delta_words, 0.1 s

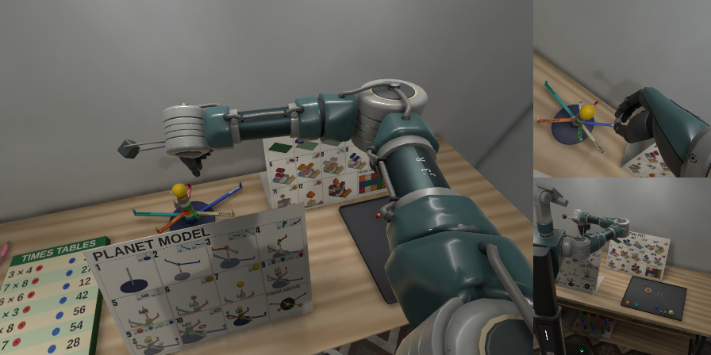R -173 470 419, 1 100 -1, -29 1 96, 6, tips 15 37 124, 24 59 125, 6 57 125, -10 41 60, -21 40 55. Base. Head -24 50. Camera 707, 0 77 64, 100 0 0

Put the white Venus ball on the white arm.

R left 2 down 1 cw 1 close 6t500504499i499498500m500498499r500500500l500500500 B500500500
